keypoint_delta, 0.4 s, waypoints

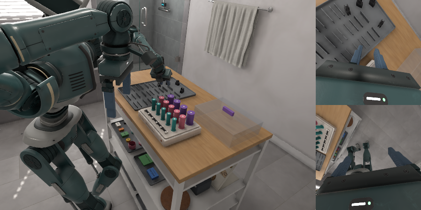R -89 282 463, 0 100 0, -18 0 -98, 110. L 67 525 1081, 30 81 50, 91 -9 -40, 34. Base. Camera 662, 2 53 85, 100 -5 0

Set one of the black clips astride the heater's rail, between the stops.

R500501500 L534527645440514526431511477 B500500500
